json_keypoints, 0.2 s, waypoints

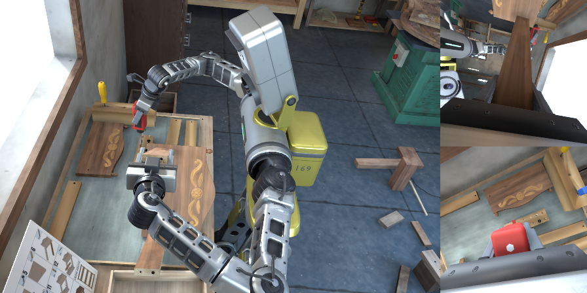R 458 -266 252, 37 -8 -93, -20 -98 0, 42. L 349 166 481, -1 -99 -16, 100 -1 0, 60. Base. Camera 282 883 1166, -9 -74 -67, -99 2 11
{"right": {"points": [413.8, -256.3, 362.8, 464.4, -235.3, 251.6, 452.1, -295.9, 251.8]}, "left": {"points": [351.1, 284.7, 500.7, 389.3, 165.7, 481.0, 309.4, 166.9, 480.9]}, "base": [0.0, 0.0, 0.000]}

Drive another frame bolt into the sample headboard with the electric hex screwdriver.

{"right": {"points": [403.0, -233.2, 348.1, 449.0, -209.5, 236.8, 446.2, -261.3, 236.7]}, "left": {"points": [352.8, 338.2, 475.6, 385.9, 217.9, 467.7, 316.1, 219.0, 467.8]}, "base": [0.8, 0.0, 0.000]}
